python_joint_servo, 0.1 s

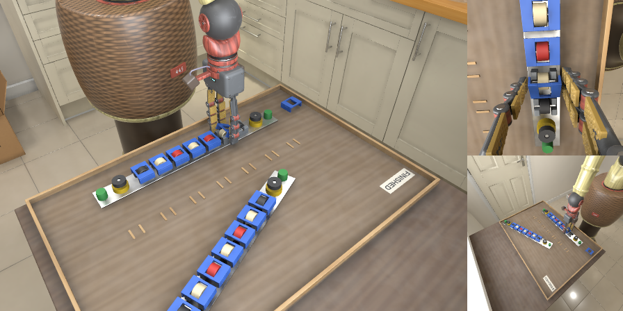R joints 14 18 48 97 1 17 -90, 469 -107 37, -1 0 -100, -97 25 1, 53. Torso joints 367. Base. Camera 940 -641 599, -48 57 -67, 78 63 -2
arm.servo_j([0.244, 0.316, 0.846, 1.692, 0.014, 0.290, -1.575])
arm.gripper.move(0.053)
torso.move(0.367)
base.move(0.000, 0.000, 0.000)

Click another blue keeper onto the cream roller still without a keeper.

arm.servo_j([0.252, 0.278, 0.830, 1.716, 0.012, 0.319, -1.581])
